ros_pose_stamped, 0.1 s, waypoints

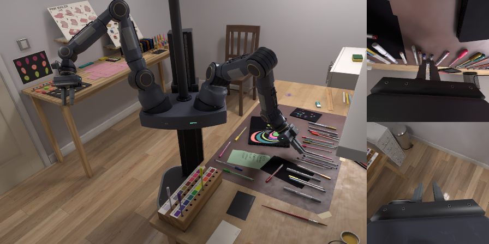R 313 -480 347, 60 2 -80, 3 -100 0, 24. L 304 560 38, 37 61 -71, -85 52 0, 8. Base. Camera 1304 171 820, -85 -12 -51, -8 99 -10
right_pose: {position: {x: 0.3130, y: -0.4797, z: 0.3475}, orientation: {x: -0.948, y: -0.015, z: -0.319, w: 0.006}}
right_gripper: {position: 0.0240}
left_pose: {position: {x: 0.3043, y: 0.5603, z: 0.0384}, orientation: {x: -0.451, y: 0.806, z: 0.189, w: 0.334}}
left_gripper: {position: 0.0081}
base: {forward: 0.0000, left: 0.0000, turn_left: 0.000}

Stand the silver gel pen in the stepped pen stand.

right_pose: {position: {x: 0.3130, y: -0.4801, z: 0.3473}, orientation: {x: -0.948, y: -0.015, z: -0.319, w: 0.006}}
left_pose: {position: {x: 0.3037, y: 0.5600, z: 0.0496}, orientation: {x: -0.453, y: 0.806, z: 0.186, w: 0.332}}
left_gripper: {position: 0.0000}
base: {forward: 0.0008, left: -0.0002, turn_left: -0.001}
